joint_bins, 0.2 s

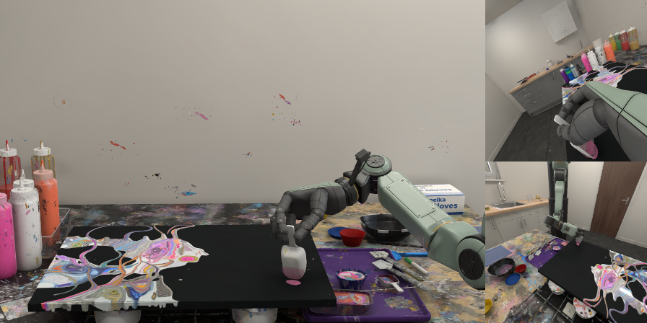R joints 18 18 93 70 -96 3, 587 96 192, -32 84 -44, 93 36 1, 10, tips 20 41 149, 31 70 150, 8 70 150, -14 51 67. Torso joints 649. Camera -254 1140 672, 66 -71 -24, -73 -68 0

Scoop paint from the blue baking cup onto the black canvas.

135 132 106 148 129 129 0 128 128 128 128 128 128 128 128 128 128 128 128 128
